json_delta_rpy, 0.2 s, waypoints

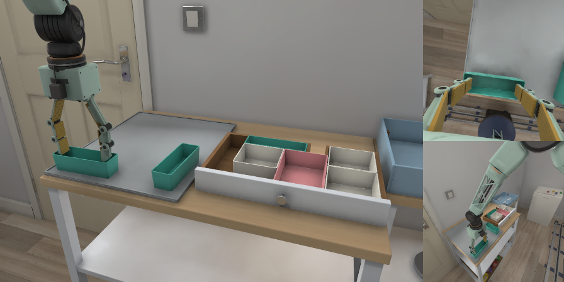R 816 184 70, 0 0 -100, 3 -100 0, 129. Base. Camera 147 -441 493, 85 31 -43, 34 -94 -1

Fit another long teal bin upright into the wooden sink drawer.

{"arm": {"position": {"x": -0.3, "y": 0.2, "z": -6.0}, "grip": 0.88}}
